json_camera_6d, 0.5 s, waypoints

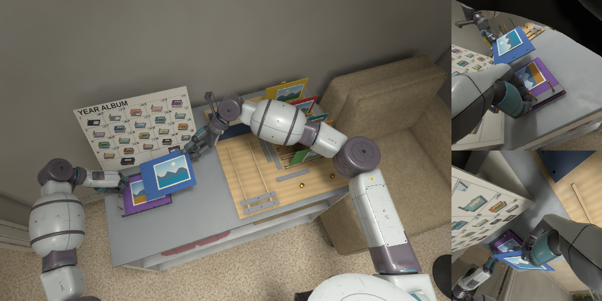R -153 6 1037, -81 58 -11, 15 38 91, 0, tips 22 49 153, 31 66 154, 7 68 154. L -430 158 1083, 4 44 90, -95 29 -10, 0, tips 22 -47 152, 30 -66 153, 6 -70 154. Base. Camera 1080, 0 -44 -90
{"right": {"position": [-0.153, 0.006, 1.037], "rotation": [-0.567, -0.722, 0.395, 0.152, 0.380, 0.912], "gripper": 0.000, "thumb": [0.022, 0.049, 0.153], "index": [0.031, 0.066, 0.154], "middle": [0.007, 0.068, 0.154]}, "left": {"position": [-0.430, 0.158, 1.083], "rotation": [0.305, 0.849, -0.430, -0.951, 0.291, -0.101], "gripper": 0.000, "thumb": [0.022, -0.047, 0.152], "index": [0.030, -0.066, 0.153], "middle": [0.006, -0.070, 0.154]}, "base": [0.000, 0.000, 0.000]}

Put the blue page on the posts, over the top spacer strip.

{"right": {"position": [-0.153, 0.006, 1.037], "rotation": [-0.568, -0.722, 0.396, 0.151, 0.381, 0.912], "gripper": 0.000, "thumb": [0.026, 0.073, 0.143], "index": [0.029, 0.050, 0.147], "middle": [0.007, 0.060, 0.150]}, "left": {"position": [-0.431, 0.156, 1.078], "rotation": [0.305, 0.850, -0.430, -0.951, 0.291, -0.101], "gripper": 0.013, "thumb": [0.022, -0.041, 0.153], "index": [0.030, -0.075, 0.154], "middle": [0.005, -0.075, 0.155]}, "base": [0.000, 0.000, 0.000]}
